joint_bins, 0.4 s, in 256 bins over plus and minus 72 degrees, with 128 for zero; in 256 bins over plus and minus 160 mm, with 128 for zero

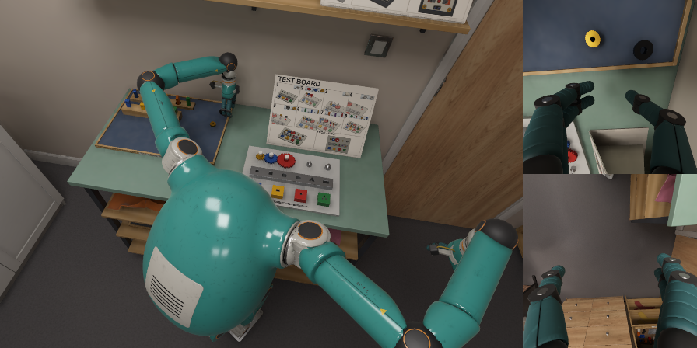R joints 104 141 -69 109 115 -99 -30, 271 -555 1013, 0 0 -100, 89 46 0, 126, tips 0 -75 146, 12 74 147, -12 74 147. L joints 95 94 -61 100 -79 91 52, 497 395 899, 0 -1 -100, 93 36 -1, 44, tips 0 31 146, 12 -30 147, -12 -30 146. Torso joints 372. Base. Camera -279 -306 1824, 50 33 -80, 60 -80 5

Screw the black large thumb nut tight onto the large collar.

128 128 128 128 128 128 128 255 128 128 128 128 128 128 128 128 128 126 125 119 102 126 121 103 90 128 128 128 128 128 128 128 128 128 128 128 128 128
